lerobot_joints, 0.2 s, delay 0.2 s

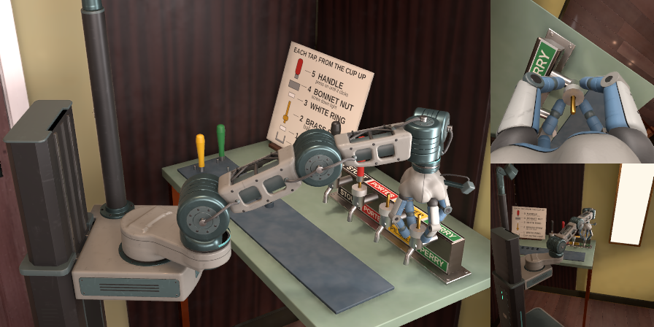R joints 31 -35 57 33 -63 90 -131, 683 13 128, 0 0 -100, -95 -31 0, 44, tips 0 -32 157, 32 0 157, 0 32 157, -32 0 158. Torso joints 567. Base. Camera 382 -1356 1011, -6 88 -46, 100 6 -2
{"j1.pos": 30.8, "j2.pos": -34.5, "j3.pos": 56.8, "j4.pos": 32.9, "j5.pos": -63.0, "j6.pos": 90.0, "j7.pos": -131.4, "grip.pos": 28, "thumb_x.pos": 0.0, "thumb_y.pos": -31.5, "thumb_z.pos": 157.4, "index_x.pos": 31.7, "index_y.pos": 0.0, "index_z.pos": 157.2, "middle_x.pos": 0.0, "middle_y.pos": 31.9, "middle_z.pos": 157.2, "ring_x.pos": -31.8, "ring_y.pos": 0.0, "ring_z.pos": 157.6, "t1.pos": 567.3, "forward.pos": 0.0, "left.pos": 0.0, "turn_left.pos": 0.0}

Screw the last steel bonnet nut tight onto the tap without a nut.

{"j1.pos": 28.1, "j2.pos": -30.6, "j3.pos": 56.9, "j4.pos": 32.9, "j5.pos": -68.4, "j6.pos": 89.9, "j7.pos": -143.3, "grip.pos": 28, "thumb_x.pos": 0.0, "thumb_y.pos": -31.4, "thumb_z.pos": 157.3, "index_x.pos": 31.8, "index_y.pos": 0.0, "index_z.pos": 157.1, "middle_x.pos": 0.0, "middle_y.pos": 32.0, "middle_z.pos": 157.2, "ring_x.pos": -32.1, "ring_y.pos": 0.0, "ring_z.pos": 157.7, "t1.pos": 567.3, "forward.pos": 0.0, "left.pos": 0.0, "turn_left.pos": 0.0}
